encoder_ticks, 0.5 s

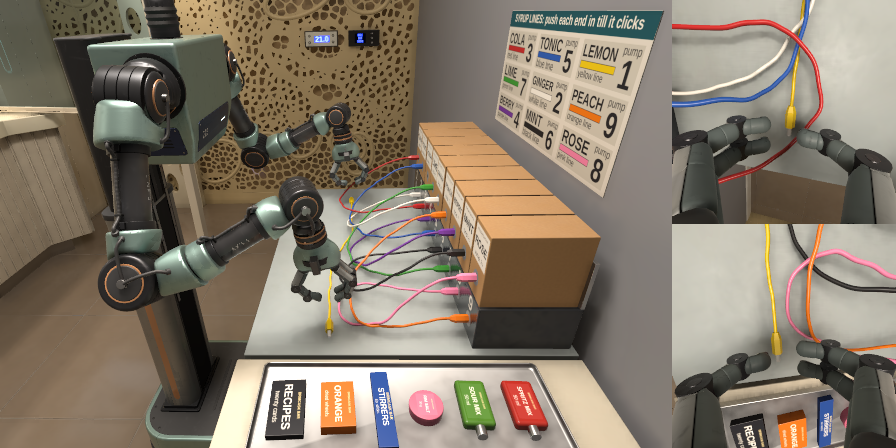R joints -4 29 125 33 -105 16, 407 -300 72, 17 7 -98, 98 3 18, 25, tips 0 -22 130, 12 20 131, -12 21 131. L joints 5 23 116 28 -108 14, 454 304 73, 17 -6 -98, -99 -4 -16, 25, tips 0 21 129, 12 -21 131, -12 -21 130. Torso joints 721. Base. Camera 458 -940 592, -4 88 -47, 100 3 -3
1999,2372,3468,2422,852,2231,25,0,-22,130,12,20,131,-12,21,131,2104,2305,3363,2363,819,2203,25,0,21,129,12,-21,131,-12,-21,130,721,0,0,2048

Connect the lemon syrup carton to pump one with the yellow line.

2045,2176,3323,2111,785,2049,25,0,-22,130,12,20,131,-12,20,131,2139,2158,3212,2096,798,2067,25,0,21,129,12,-21,131,-12,-21,130,722,0,0,2048
